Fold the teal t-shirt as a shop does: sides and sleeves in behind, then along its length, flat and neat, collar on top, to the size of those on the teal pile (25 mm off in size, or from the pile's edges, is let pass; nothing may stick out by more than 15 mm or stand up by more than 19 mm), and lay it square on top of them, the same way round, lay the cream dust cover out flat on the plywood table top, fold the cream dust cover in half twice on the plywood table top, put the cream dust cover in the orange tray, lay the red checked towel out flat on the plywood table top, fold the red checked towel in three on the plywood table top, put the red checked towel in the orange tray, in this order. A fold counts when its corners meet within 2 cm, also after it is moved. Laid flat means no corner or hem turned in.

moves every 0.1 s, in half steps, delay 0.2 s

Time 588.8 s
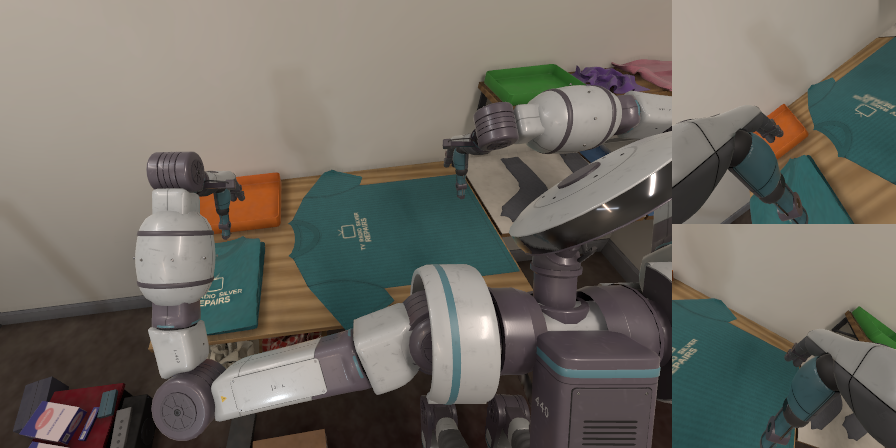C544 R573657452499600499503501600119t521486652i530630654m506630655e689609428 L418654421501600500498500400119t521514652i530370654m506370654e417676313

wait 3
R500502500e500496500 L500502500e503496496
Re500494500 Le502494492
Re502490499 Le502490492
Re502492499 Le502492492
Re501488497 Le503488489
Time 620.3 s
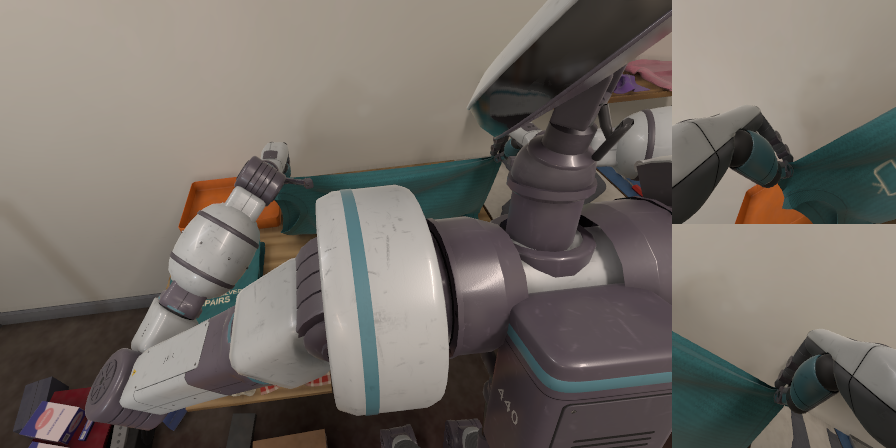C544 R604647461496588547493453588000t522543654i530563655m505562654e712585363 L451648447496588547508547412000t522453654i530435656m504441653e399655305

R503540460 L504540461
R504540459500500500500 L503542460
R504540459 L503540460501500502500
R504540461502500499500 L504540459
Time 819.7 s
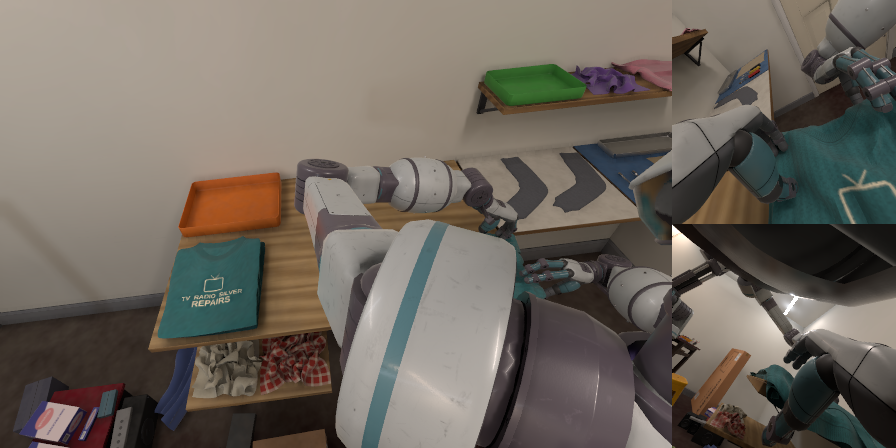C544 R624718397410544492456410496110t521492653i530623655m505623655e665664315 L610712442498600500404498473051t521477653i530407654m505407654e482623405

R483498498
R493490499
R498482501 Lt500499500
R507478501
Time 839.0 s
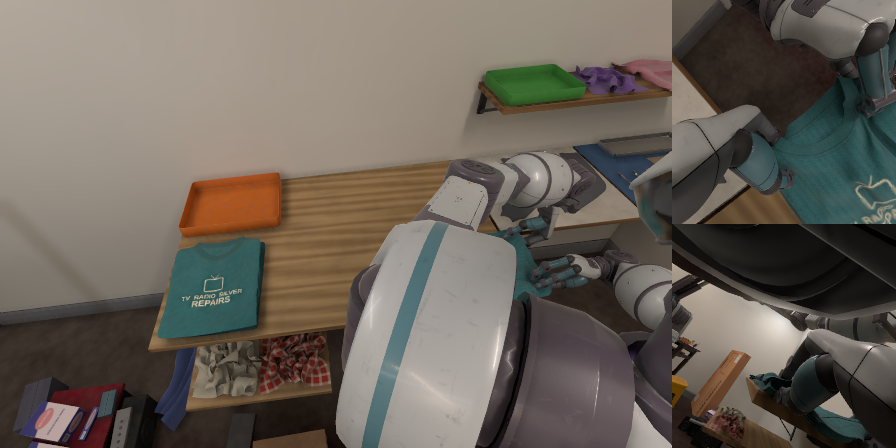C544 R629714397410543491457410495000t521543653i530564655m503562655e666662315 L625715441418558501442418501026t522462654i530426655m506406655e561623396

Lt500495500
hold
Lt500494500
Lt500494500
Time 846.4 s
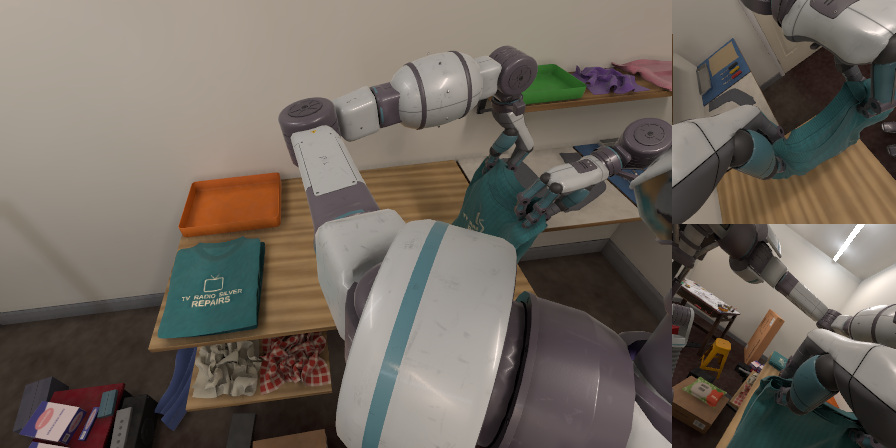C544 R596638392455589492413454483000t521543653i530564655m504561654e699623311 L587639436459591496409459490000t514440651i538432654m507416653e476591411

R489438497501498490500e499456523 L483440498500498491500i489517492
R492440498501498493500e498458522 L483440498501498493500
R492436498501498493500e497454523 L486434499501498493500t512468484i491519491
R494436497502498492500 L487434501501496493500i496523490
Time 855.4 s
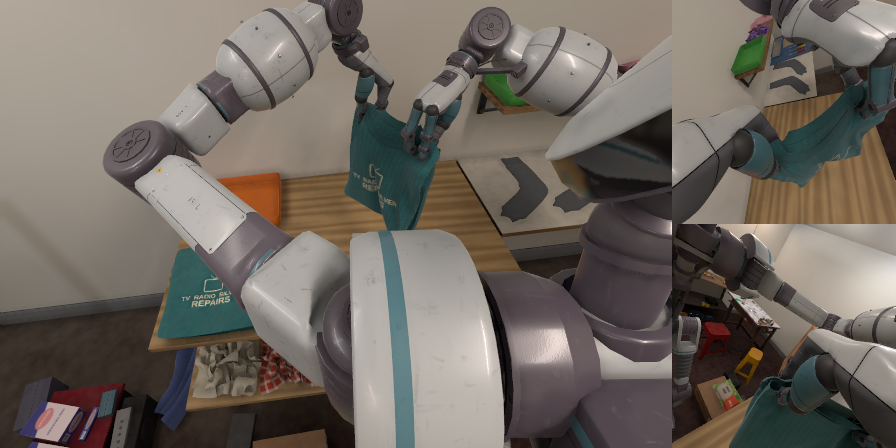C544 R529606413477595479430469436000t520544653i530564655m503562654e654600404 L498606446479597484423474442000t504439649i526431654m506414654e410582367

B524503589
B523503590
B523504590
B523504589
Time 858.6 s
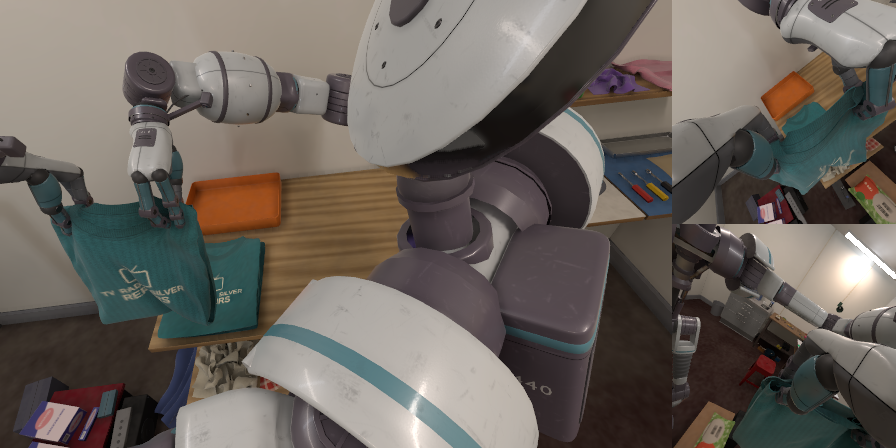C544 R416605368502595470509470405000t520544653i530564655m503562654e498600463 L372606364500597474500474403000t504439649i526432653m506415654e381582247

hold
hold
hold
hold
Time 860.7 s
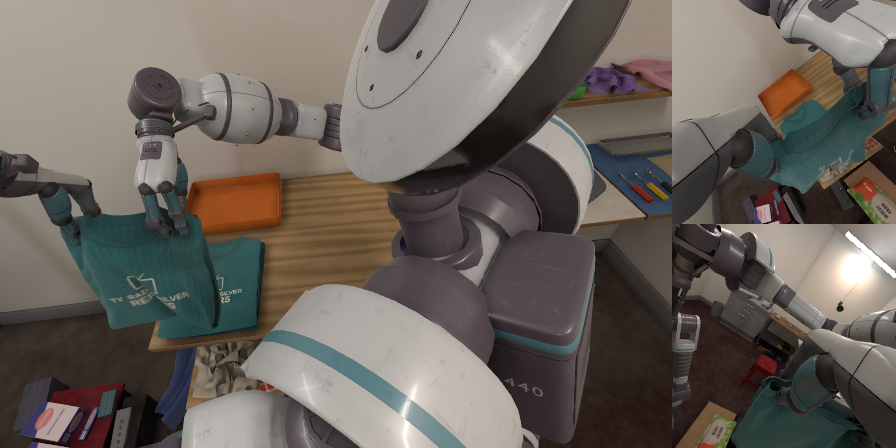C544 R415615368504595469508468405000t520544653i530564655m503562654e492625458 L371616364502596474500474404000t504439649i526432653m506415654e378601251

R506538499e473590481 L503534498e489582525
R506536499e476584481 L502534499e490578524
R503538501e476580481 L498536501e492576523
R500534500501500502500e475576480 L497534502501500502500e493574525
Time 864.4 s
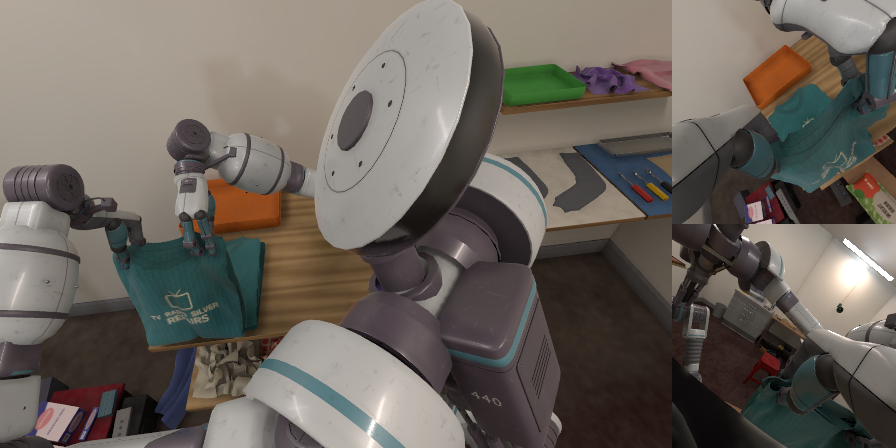C544 R415645385504592462510462408000t520544653i530564655m503562655e493669452 L371650379501593464502464407000t504439649i526433653m506415654e374636272

R499524526497500499500 L495524524496500500500
R498524524497500499500 L493524525
R499524526497500499500e520494516 L496524525496500500500
R500524528497500499500e527482528 L495524524
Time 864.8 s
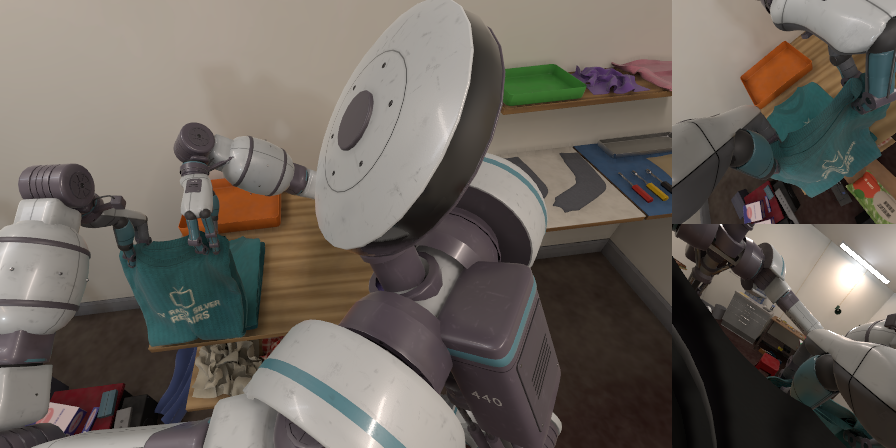C544 R414650390504592460510460409000t520544653i530564655m503562655e496671452 L371654384501592462502462408000t504439649i526433653m506415654e374638277

R498524529497500499500e524486523 L495522524
R499526526497500499500e518500511 L498524524498502501500
R498524524497500499500 L495524524
R499526526 L495524524496500500500
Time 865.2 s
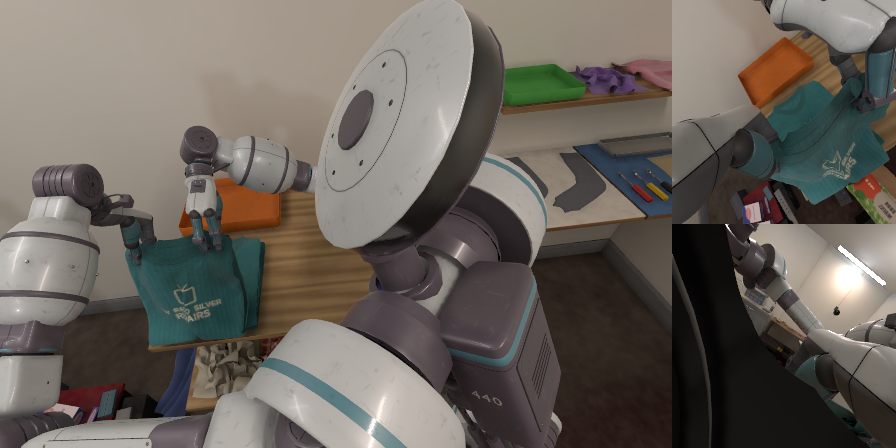C544 R414654395505591458510458410000t520544653i530564655m503562655e500669456 L370658388501592460502460408000t504439649i526433653m506415654e374639282

R499524526497500499500 L495524524
R499526526 L497524523
R499526526 L497524523498500501500
R500524525 L497524523497500499500
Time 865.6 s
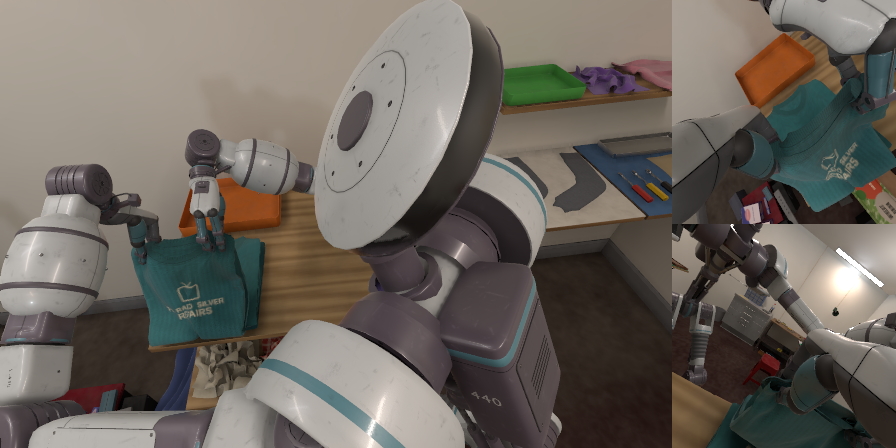C544 R413659400505590457510456411000t520544653i530564655m503562655e502670456 L370663393501591458502458409000t504439649i526433653m506415654e375640286

R500526525497500499500 L495524524497500499500e503500521
R499526526 L495524524
R499526526 L495524524497500502500
R499526526 L497526523
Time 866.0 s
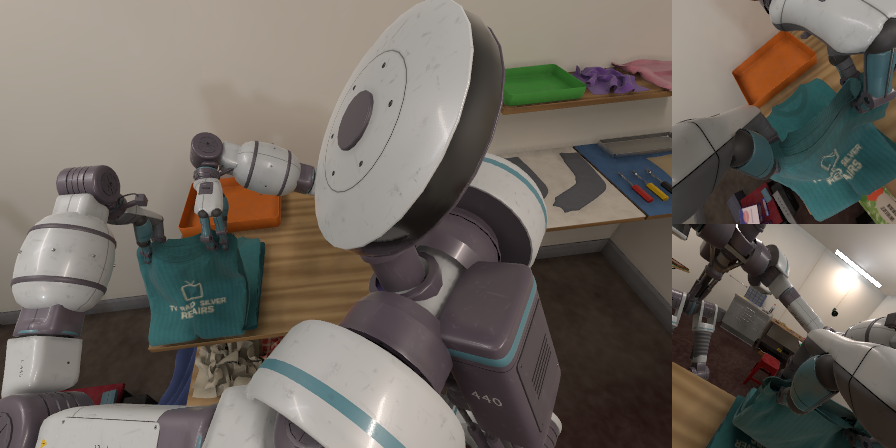C544 R412664404505589455510455411000t520544653i530564655m503562655e504672456 L369667397501590457502457410000t504439649i526433653m506415654e376641290

R500526525498500501500e515490515 L497524523
R499526523497500499500e518480524 L496524521497502499500
R499524523e515482519 L497522520
R500522521 L496520518
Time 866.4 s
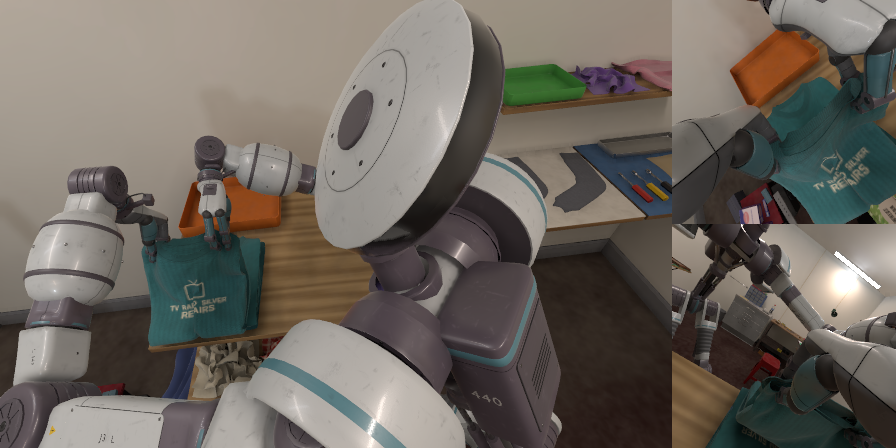C544 R412668409505589454510454412000t520544653i530564655m503562655e506670458 L369672401501590455502455411000t504439649i526433653m506415654e377642295

R500516516 L496514514498500501500
R501514511 L498514508
R501508506
hold
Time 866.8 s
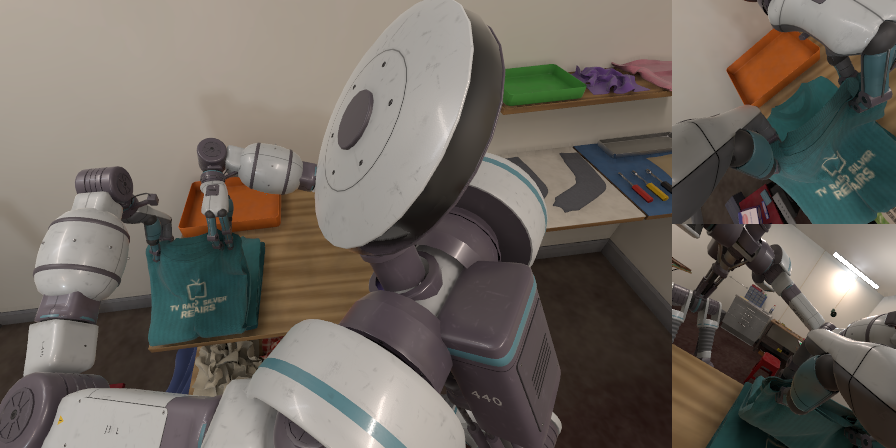C544 R412672412505589454510454412000t520544653i530564655m503562655e507669459 L369675404501589454501454411000t504439649i526433653m506415654e377643298

L498502501
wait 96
R501502506 L498502505
R501502511 L498502513
R502504520 L498502522497500499500
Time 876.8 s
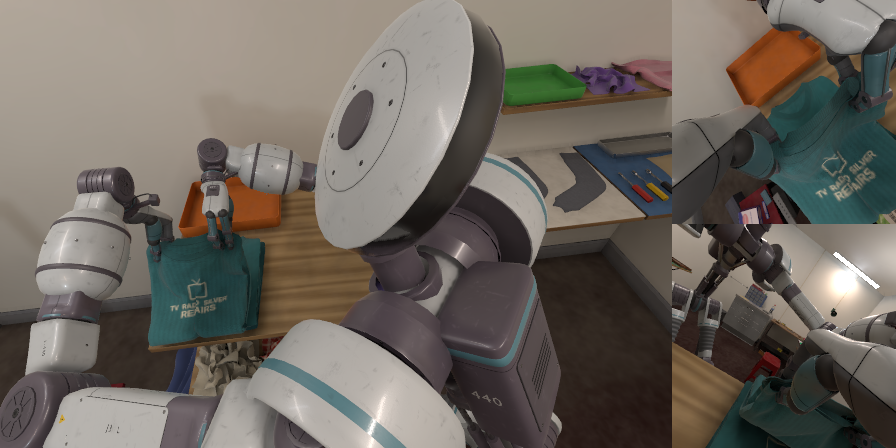C544 R412672412505589454510454412000t520544653i530564655m503562655e507669459 L368675405501589454502454411000t504439649i526433653m506415654e377643298

R501504527 L499502526
R501504531 L499502531
R502504533 L499504535498500501500
R502506533e507486512 L499504535497500502500
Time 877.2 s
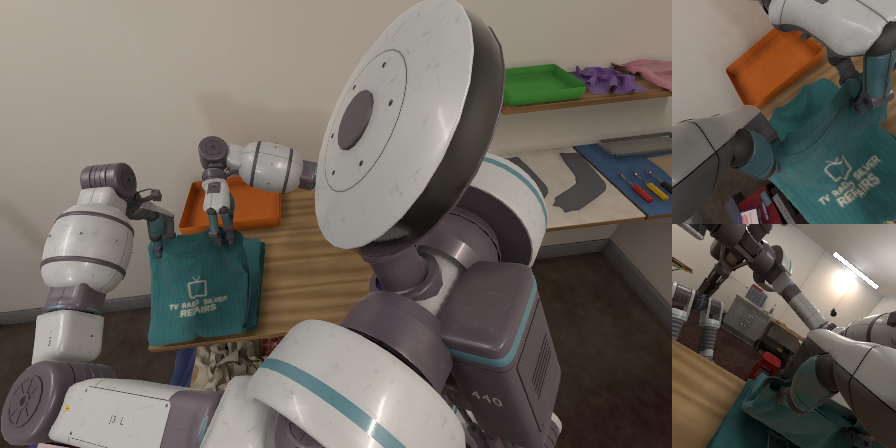C544 R411672417505589454510454412000t520544653i530564655m503562655e507668460 L369675409501588453502453412000t504439649i526433653m506415654e378642303

R500506532e507480517 L498506533
R500508532e508476518 L497506531497500499500
R500510528e508480514 L496508530497500499500
R499512526e505486509 L497510527
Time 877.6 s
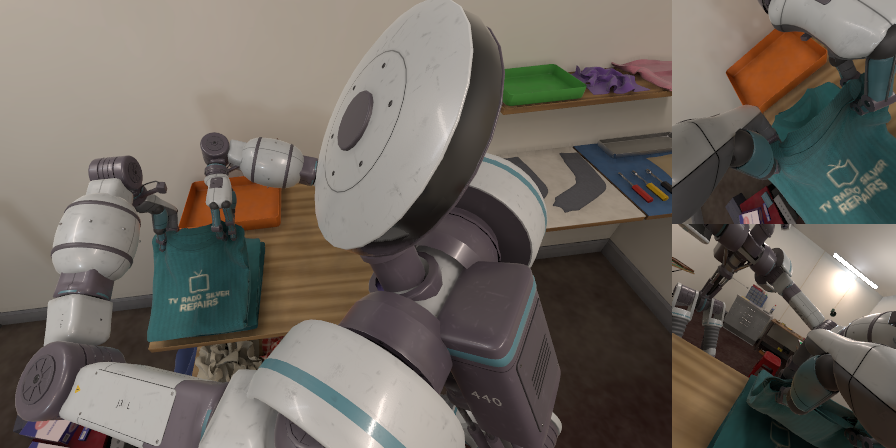C544 R411673423505589454510454412000t520544653i530564655m503562655e507665462 L368676416501588452502452412000t504439649i526433653m506415654e380641311

R500518525503500501500 L498516524498500501500
R500524525 L497522523498500501500
R500528525 L495526524498500501500
R499532523 L495530524498500501500
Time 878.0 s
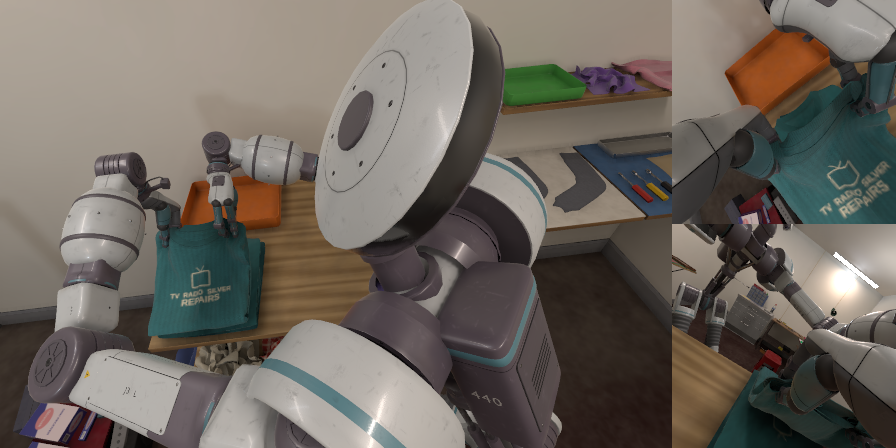C544 R411676427505589455510455411000t520544653i530564655m503562655e508663463 L368678421501587451502451413000t504439649i526433653m506415654e381640316

R499534523 L496532521
R498536522 L496532518496500500500
R499534519 L496532518
R499534519503500501500 L497530520
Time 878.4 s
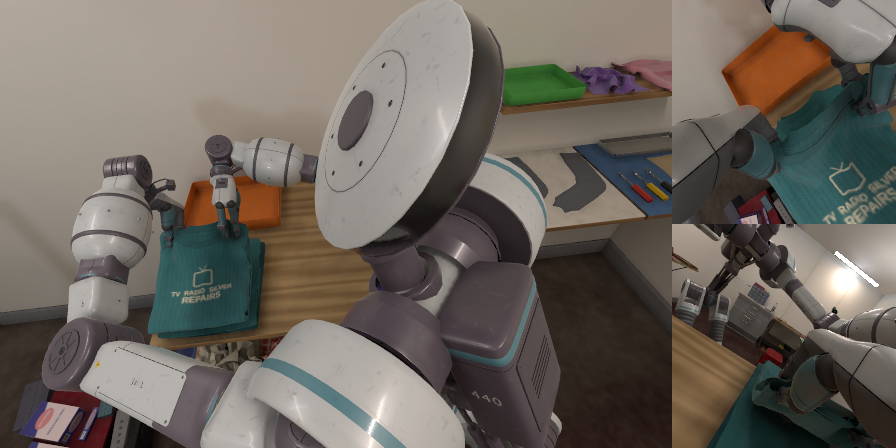C544 R410682432505589455510455411000t520544653i530564655m503562655e507664462 L367684425502586449502449414000t504439649i526433653m506415654e384642321

R500532521e505488509 L495530516
R499532519e506478515 L495528516498502501500
R499530519e503482510 L495530516
R499534519 L495530516
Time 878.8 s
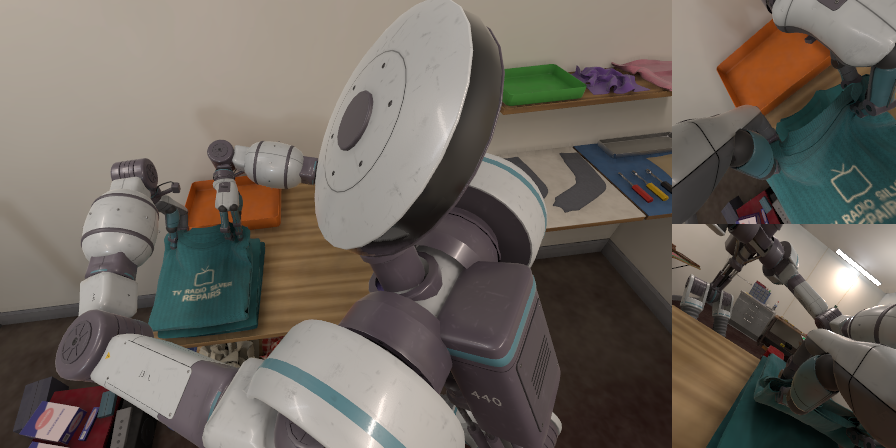C544 R409688435504590456510456411000t520544653i530564655m503562655e507662463 L367690428501585448502448415000t504439649i526433653m506415654e386643325

R498532517 L494530515498500501500
R499530514 L495528512
R500526512 L495524512
R501522511 L495520507
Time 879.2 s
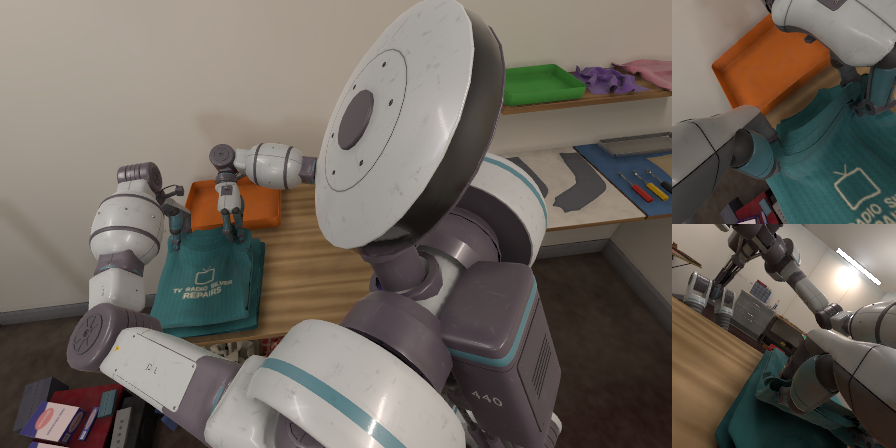C544 R409694438504590456510455411000t520544653i530564655m503562655e506662463 L366695431501585447502447415000t504439649i526433653m506415654e388644329

R501518506 L498514505
L499510503
R501506502
hold
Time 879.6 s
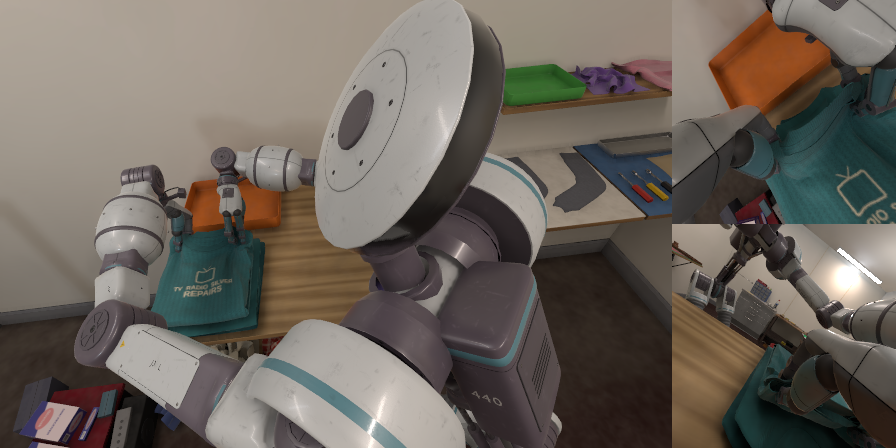C544 R408697439504590456510456411000t520544653i530564655m503562655e506663462 L366698433501585447502447415000t504440649i526433653m506415654e389645330

hold
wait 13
L498504501497500499500
R504506503499502498500 L498504501493500499500
R502510503 L498508501490500499500
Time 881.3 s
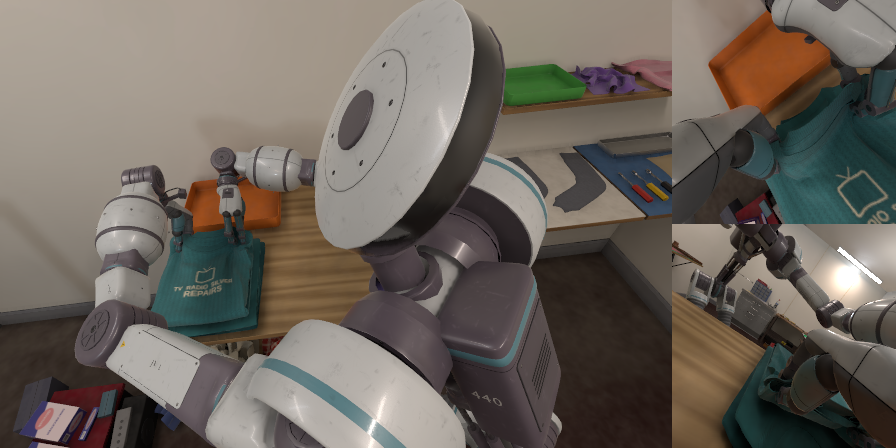C544 R408697439504590456510456411000t520544653i530564655m503562655e506663462 L366698432501585447502447415000t504440649i526433653m506415654e389645331

R502512503 L499510503487500501500
R502512503497500499500 L499512503484500500500
R504512503 L499512503482502501500
R504514503 L497512502482502501500
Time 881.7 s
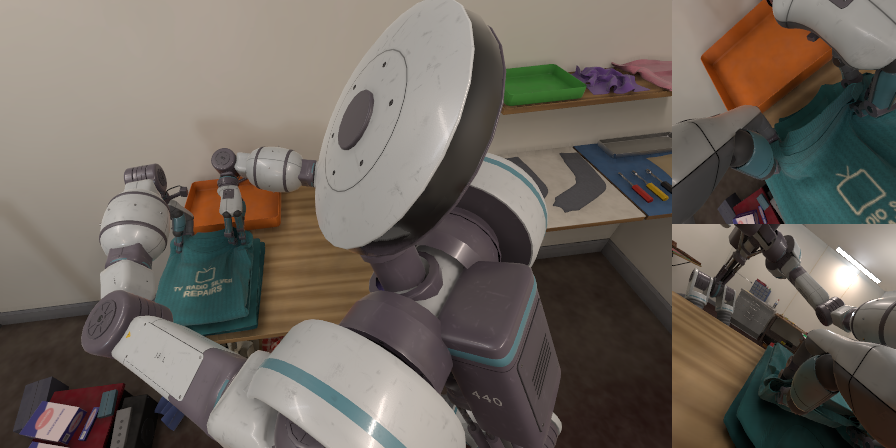C544 R408698439504589455510455411000t520544653i530564655m503562655e506664462 L366699433502580440502440420000t504440649i526433653m506415654e392643336

R504514503499500498500 L499512503482502501500
R502512503 L499510503484500500500
R502512503 L498510501484500500500
R504510503499502498500 L497508499488500500500
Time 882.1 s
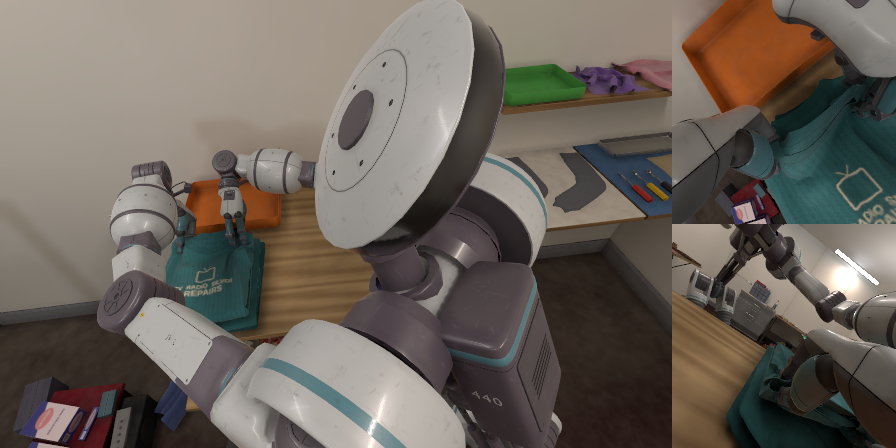C544 R408700440505589454510454412000t520544653i530564655m503562655e505664461 L366701433502572431501431428000t504440649i526433653m506415654e397640345

R504510503 L497508499491500500500
R504508503499500498500 L496508497
R501506502
hold
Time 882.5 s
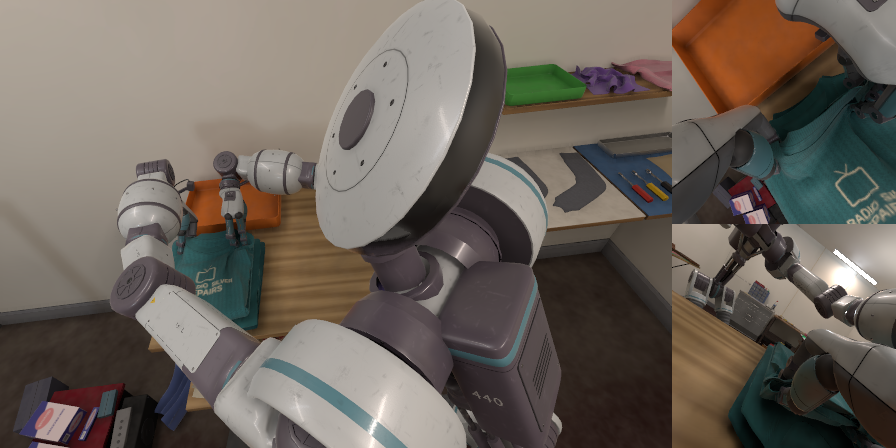C544 R409701440505588454509453412000t520544653i530564655m503562655e505665461 L366701433502569427502427431000t504440649i526433653m506416654e400639350

hold
L499506498
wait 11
R503504505 L498504501
R502502508 L497504504
R501502511 L498502508497502499500
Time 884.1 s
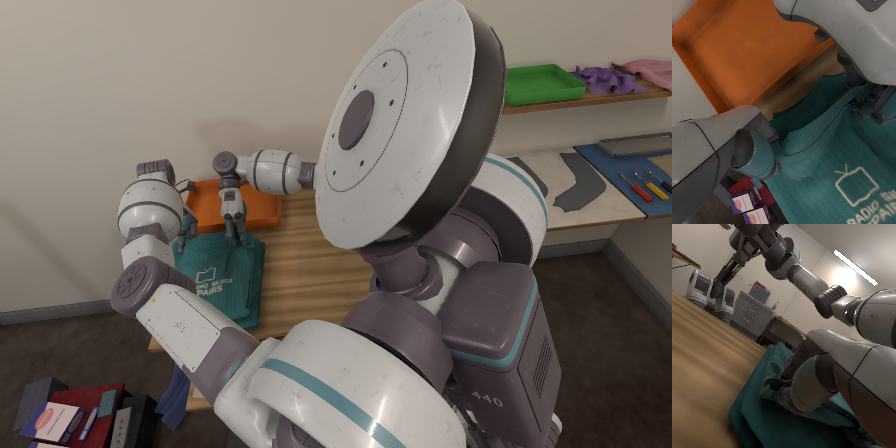C544 R408701440505588454509453412000t520544653i530564655m503562655e505664461 L366701433502569427502427431000t504440649i526433653m506416654e400639350

R501502511 L498502508
R502500512 L498502508e507484517
R502500512 L498502505e501482511
L498500505
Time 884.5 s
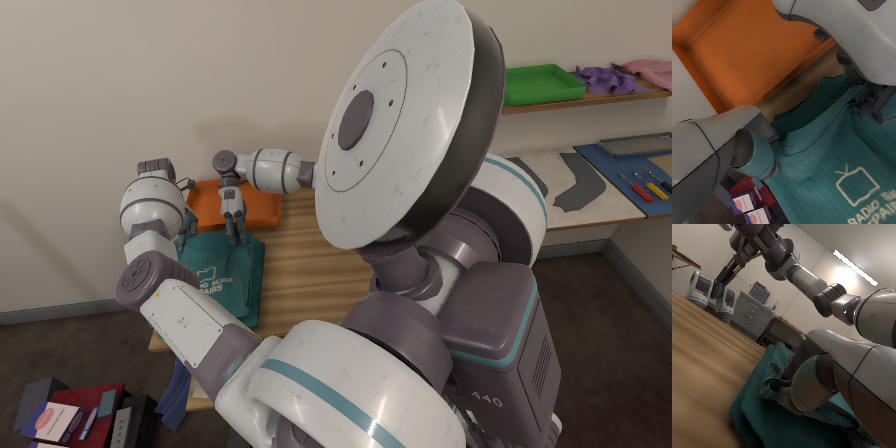C544 R408700442505588454509453412000t520544653i530564655m503562655e504664461 L366701435501568427501427432000t504440649i526433653m506416654e401637353

hold
hold
hold
hold
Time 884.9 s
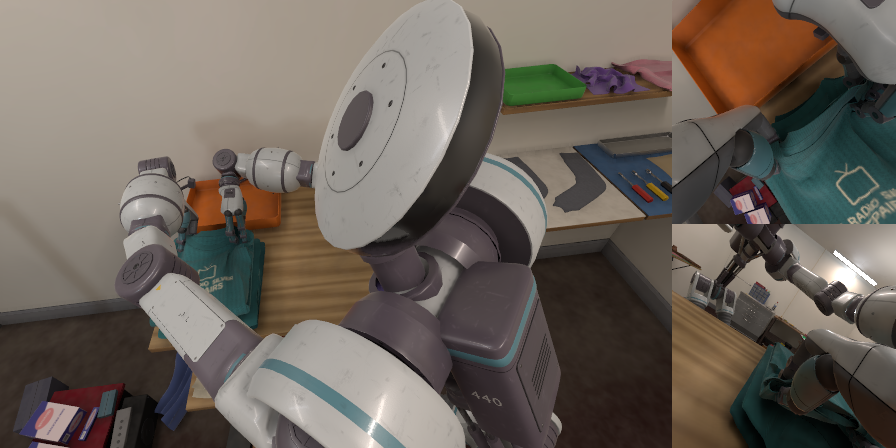C544 R408700442505588454509453412000t520544653i530564655m503562655e504664461 L366701435501568427501427432000t504440649i526433653m506416654e402635354

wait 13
R503498498 L500498496502500499500
R503490494 L500490491504500500500
R503480489e511494508 L500480484509500500500
R503472485e514492508 L499472478513500499500
R504464479501500502500e515492510 L500464472518500499500
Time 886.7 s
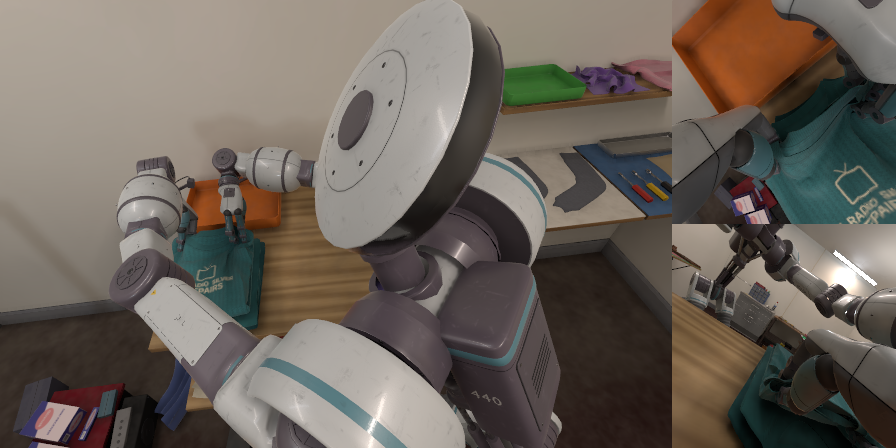C544 R408697441505588454509453412000t520544653i530564655m503562655e505663462 L366699434501570429501429430000t504440649i526433653m506415654e398636349

R506460474 L501460469518500499500
R505460472 L502458467515500498500
R504460470 L501460465512500498500
R504462470 L501462465512500498500
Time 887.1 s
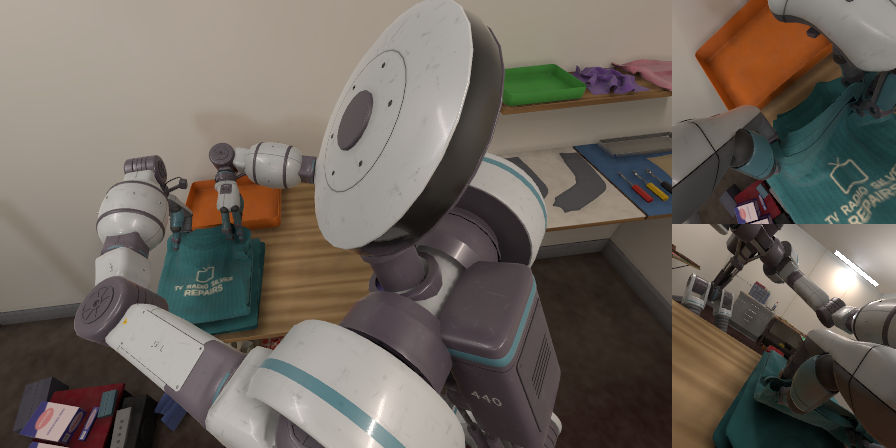C544 R409689436505589455510454412000t520544653i530564655m503562655e507662463 L366691429500578438501438422000t504440649i526433653m506415654e388637334

R506462469 L503464464511498499500
R507462468 L504464461511498499500
R506462467 L504464461509500500500
R506462467e507492508 L501464461509500500500
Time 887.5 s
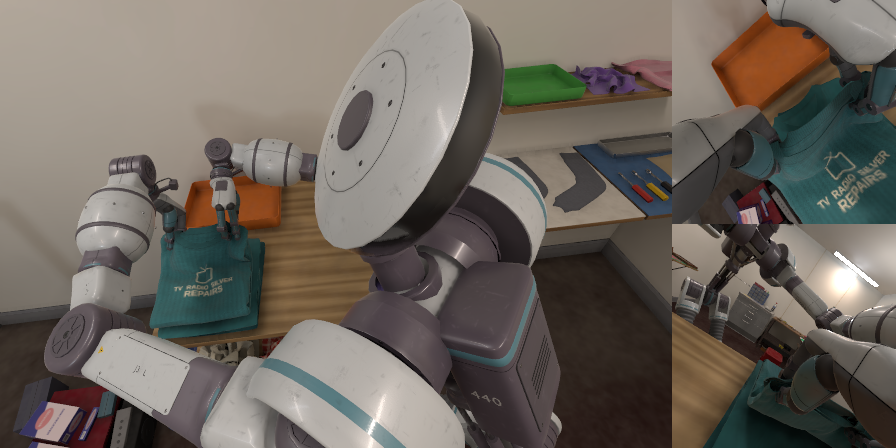C544 R409681430505589455510454412000t520544653i530564655m503562655e508661464 L367684422501583445501445417000t504440649i526433653m506415654e383638321

R505464468 L502464462509500500500
R505464468 L502464462511500499500
R505464465 L504464461508500498500
R505462465500502500500 L504464461506500499500
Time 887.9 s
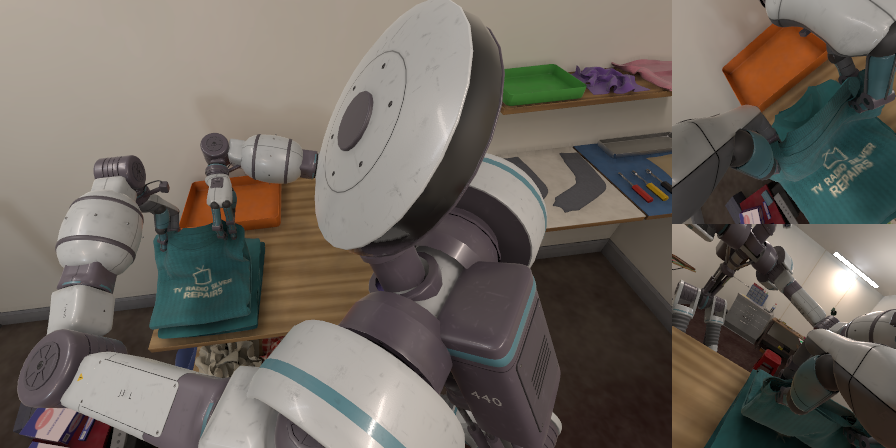C544 R410673423505589455510454412000t520544653i530564655m503562655e508660465 L368676415500587451501451413000t504440649i526433653m506415654e379639310

R505462465 L503464464504500500500e487488457
R506464467 L504464466504500500500
R506464467502500499500 L503464464503500498500
R505464465 L503466464503500498500
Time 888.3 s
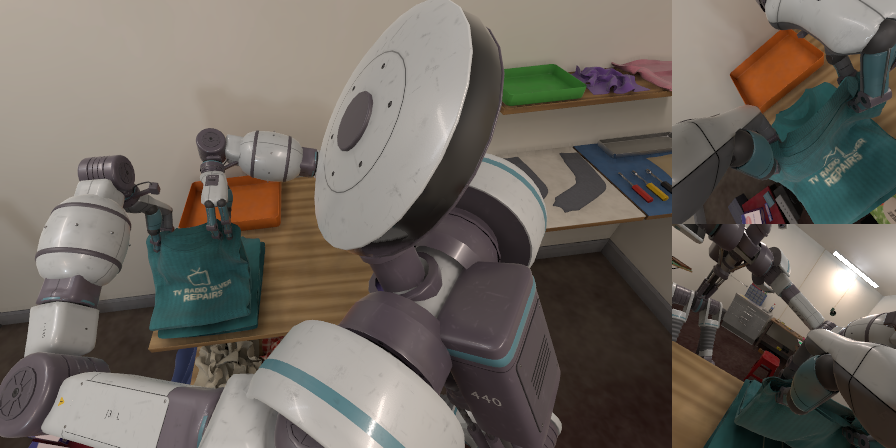C544 R411666416504589455509455411000t520544653i530564655m503562655e508659466 L368669408500589455501455411000t504440649i526433653m506415654e376637301

R504464463e497488504 L501464465503500498500
R506466462500500500500 L503464464504500500500
R507464464 L503464464504500500500
R507464464500500500500 L504466463503500498500
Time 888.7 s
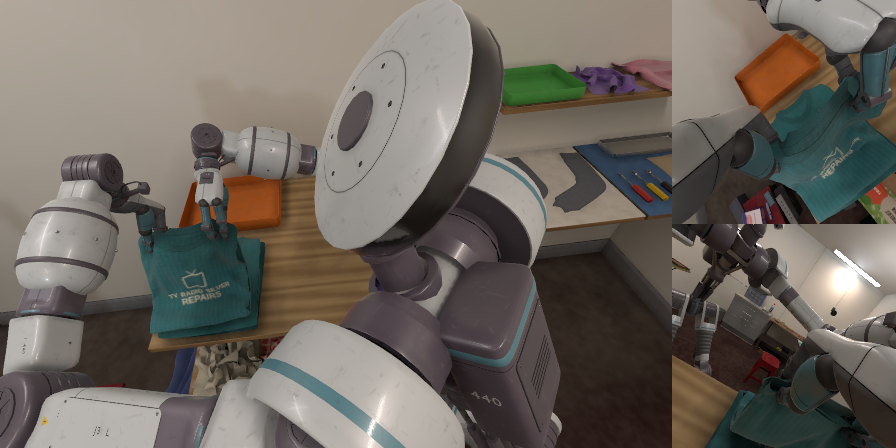C544 R412658409504590457509457410000t520544653i530564655m503562655e507656466 L369662401500591458501458409000t504440649i526433653m506415654e375636294

R506464462502500499500 L503466464503500498500
R506466462503500501500 L504468463504500500500
R506466462503500501500 L504468463504500500500
R508466461503500501500 L504466463504500500500
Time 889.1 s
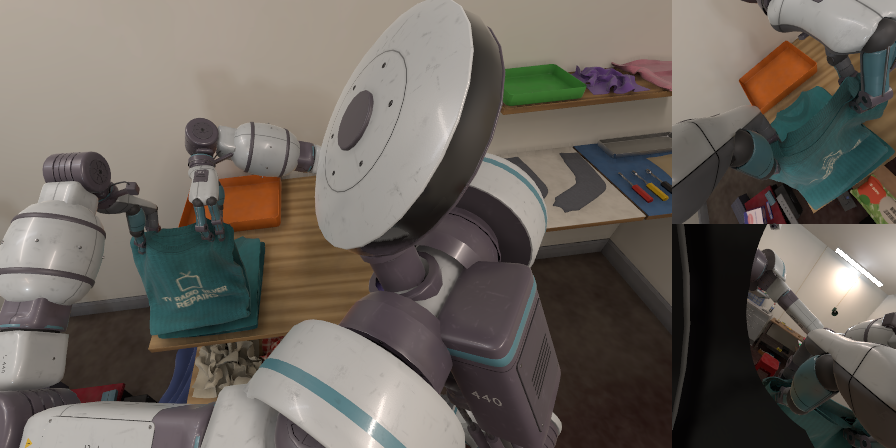C544 R413651401504591459510458410000t520544653i530564655m503562655e504654466 L370655394500592461501461408000t504440649i526433653m506415654e374634286

R508468461504500500500e488482502 L504466463503500498500
R510468460504500500500e488480502 L506468462503500498500
R508468461504500500500e487480501 L505468460506498499500
R509468458504500500500 L506468462
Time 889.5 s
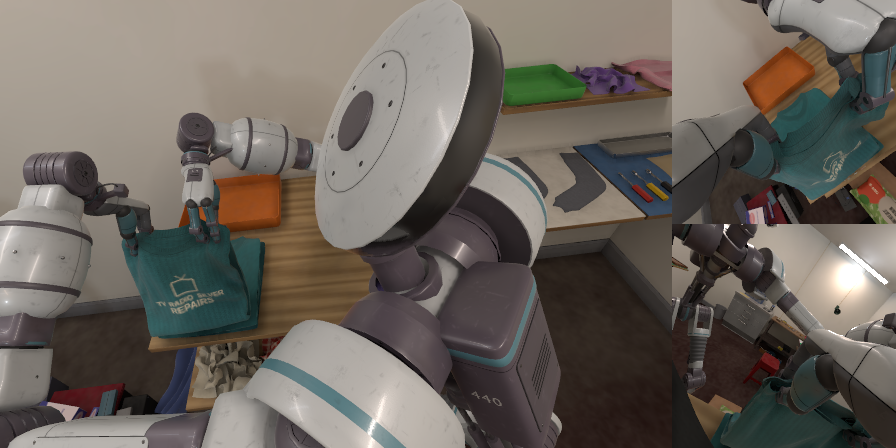C544 R414644393504592462510462408000t520544653i530564655m503562655e502651466 L371648387500593464501464407000t504440649i526433653m506415654e373633279

R509468458504500500500 L506468462504500500500
R510466460505500502500 L507470464504502500500
R510466465 L508468466506500499500
R511466462503500501500 L508468466
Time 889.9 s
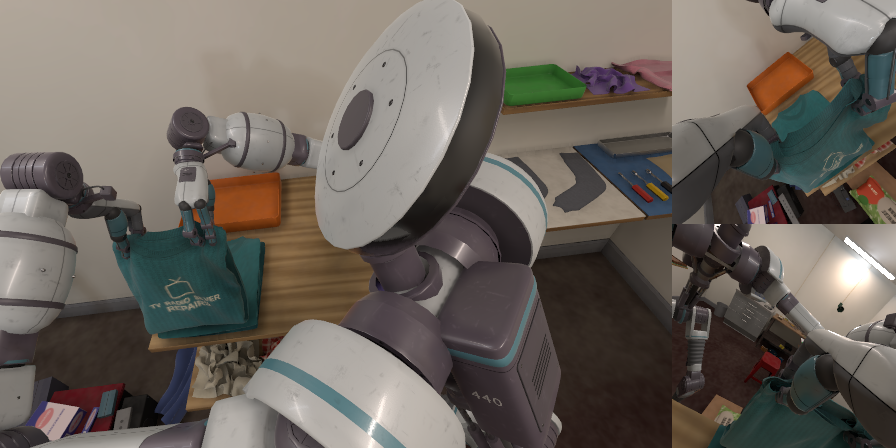C544 R416637385504594466510465407000t520544653i530564655m503562655e498647466 L373642379500595468501468405000t504440649i526433653m506415654e373631271

R512468461504500500500 L510470465503500498500
R511472462 L508474466503500498500
R509478467 L506478467
R506486474500500500500 L506486474502500499500
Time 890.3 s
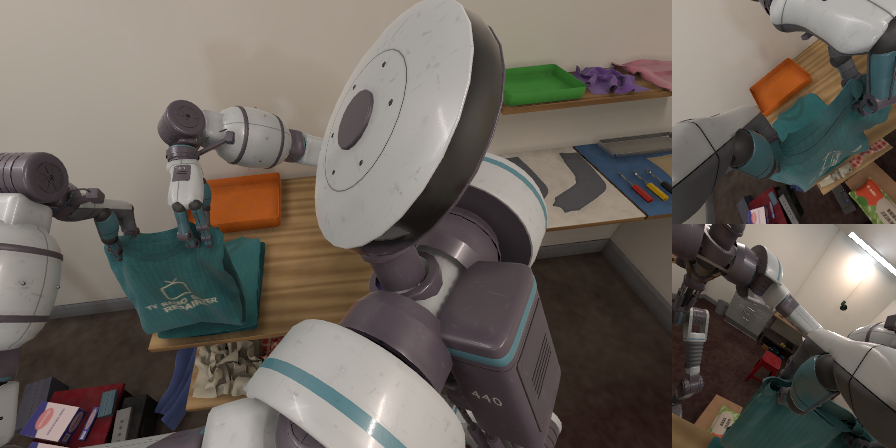C544 R418631378503595469510468406000t520544653i530564655m503562655e494644465 L375636373500596471502471404000t504440649i526433653m506415654e373630265

R505492484e497490502 L504492482e502492478
R504496491e499494503 L501498490
hold
hold
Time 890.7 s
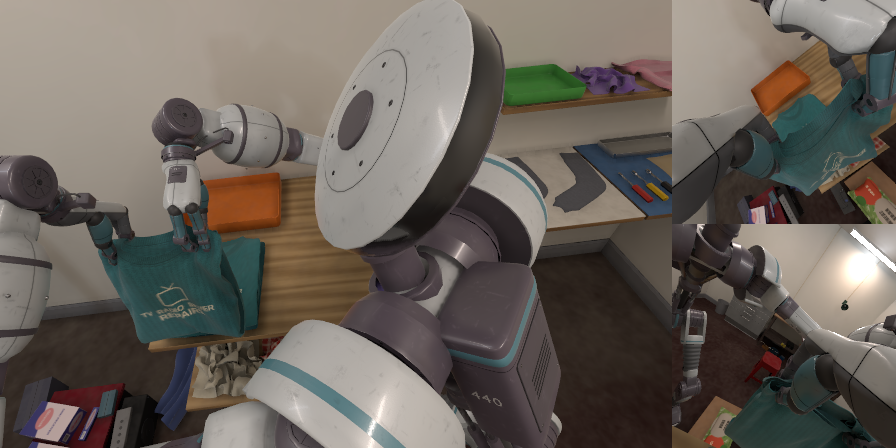C544 R419629374503595469510469405000t520544653i530564655m503562655e493642464 L376634368500596472502472404000t504440649i526433653m506415654e374629260

hold
hold
hold
hold
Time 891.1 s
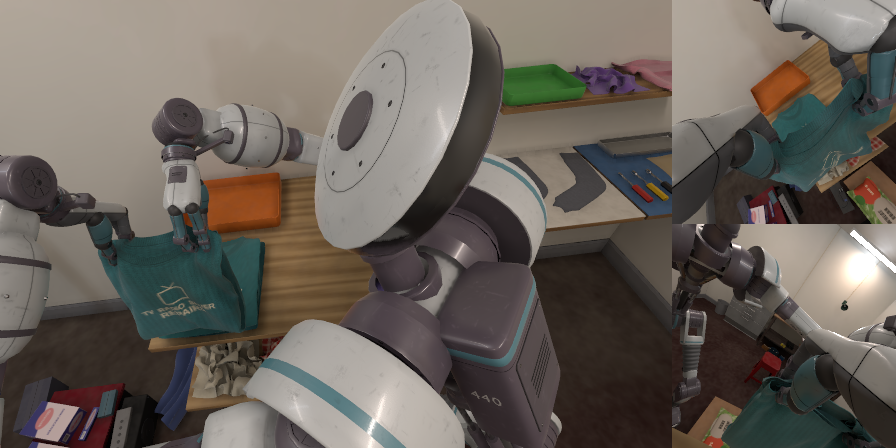C544 R419629373503595469510469406000t520544653i530564655m503562655e492642464 L376634368501596472502472404000t504440649i526433653m506415654e374629260

hold
hold
hold
hold
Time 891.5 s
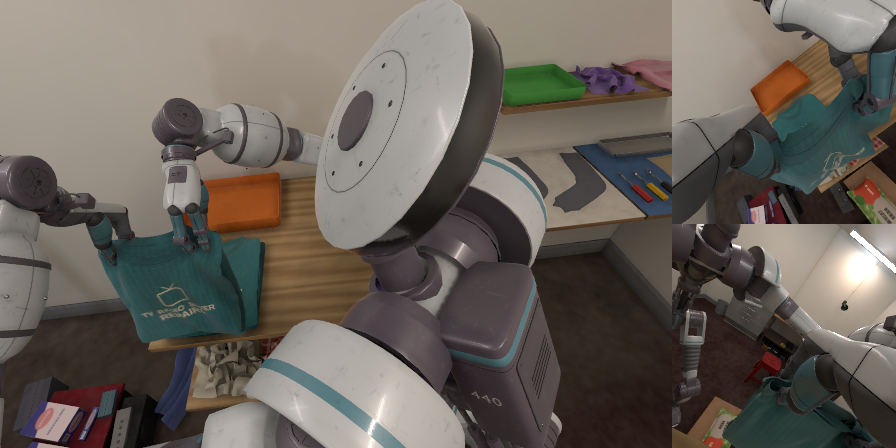C544 R419629373503595469510469406000t520544653i530564655m503562655e492642464 L376634368501596472502472404000t504440649i526433653m506415654e374629260

R500506500 L498504501
R500512500 L498508501
R498518501 L498516501
R498522501 L498520501
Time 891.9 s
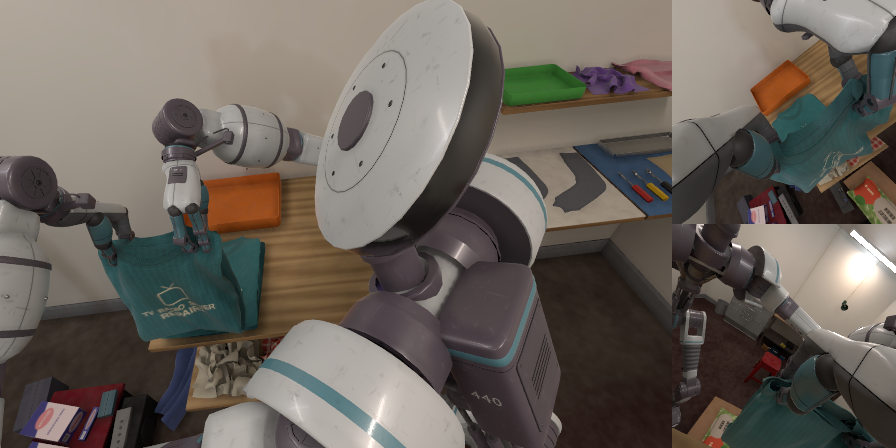C544 R419630373503595469510469406000t520544653i530564655m503562655e493643464 L376635368501596472502472404000t504440649i526433653m506415654e374629260

R498526505 L497524506498500501500
R500526512497500499500 L498524513
R499522523 L497520520496500500500t521470487i503520491
R499520531496500500500 L499518526495500498500
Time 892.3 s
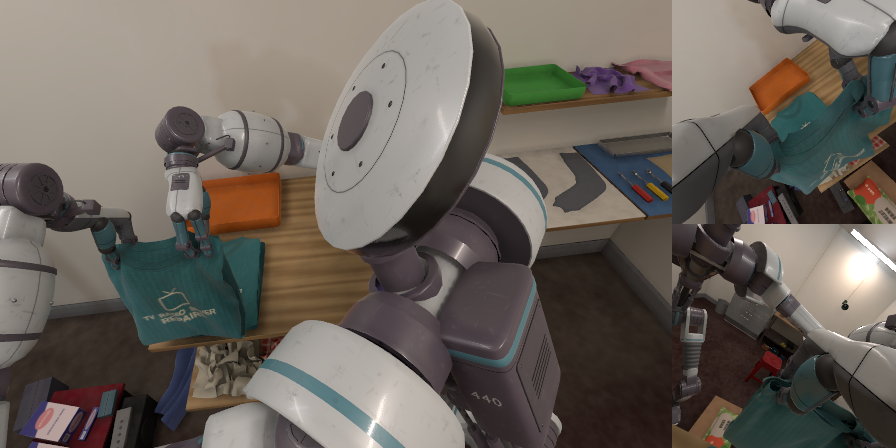C544 R419634374503595468510468406000t520544653i530564655m503562655e494646464 L376639369500596471502471404000t504440649i526433653m506415654e374631260

R496520534496500500500 L496518530t520468485i499521490
R496520534 L497518531496500500500t515474489i493512495m500509497
R497520531497500499500 L496518530t514481493i492507497m500507498
R498520529496500497500 L497518527496500500500t514487497i495505498m500505499
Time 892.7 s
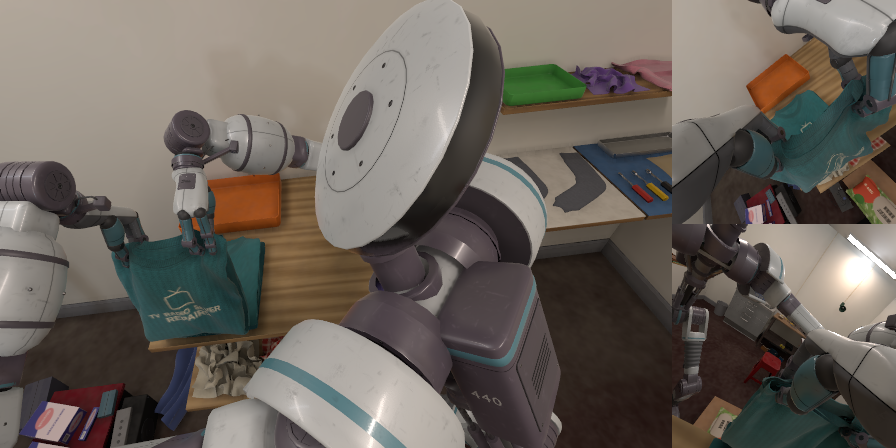C544 R418638380503594465510465407000t520544653i530564655m503562655e498649465 L375643375501595468502468405000t509439650i535437653m506414654e373632266

R498522529496500497500 L498520524t515486496i498508496m500506498
R497520527497500499500e517506506 L498520524498500501500
R499522526497500499500 L497520523498500501500t516482494i498511495m500508497
R499522526497500499500 L497520523496500500500t516488497i498508497m500506498
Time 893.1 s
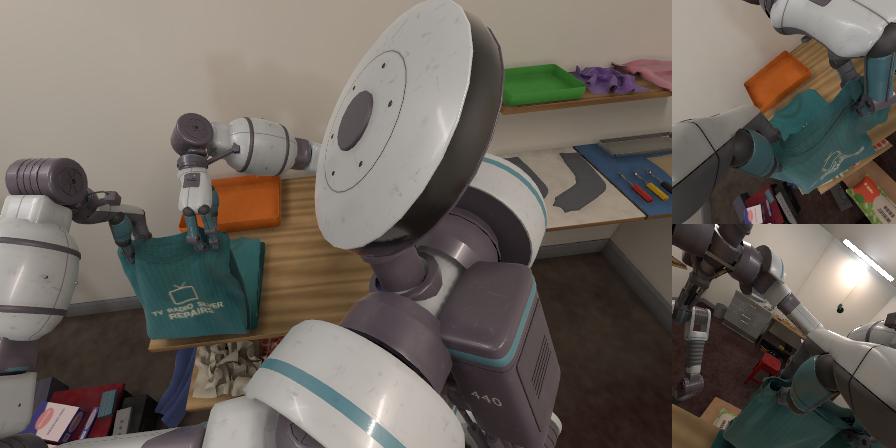C544 R417643386504593463510463408000t520544653i530564655m503562655e501651466 L375647380501594466502466406000t507439650i531434653m506414654e373633272

R499522526497500499500 L497520523496500500500t516484495i498510496m500507498
R497522527497500499500 L495522524t516485495
R496522525497500499500 L498522524497500499500t516484495m501507498
R498522524497500499500 L497522523496500500500t517480493i499513495m501508498
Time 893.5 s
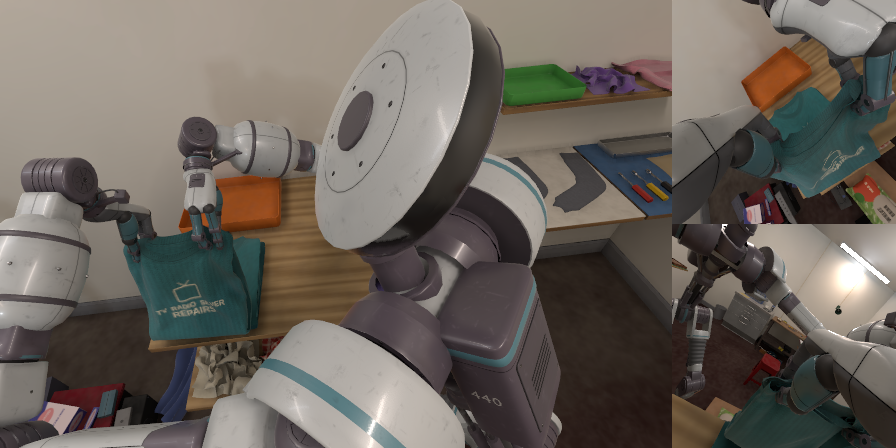C544 R417647391504592461510460409000t520544653i530564655m503562655e504654466 L374651385501593464502464407000t507439649i530434653m505414654e373635277

R498522524498500501500 L497522523t517476491i499515494m501509497
R499522526497500499500 L495520524498500501500t518473488i498517492m500511496
R498522524497500499500 L497520523497500499500t518469486i498519491m500512496
R498522524 L497522523496500500500t518468485i498520490
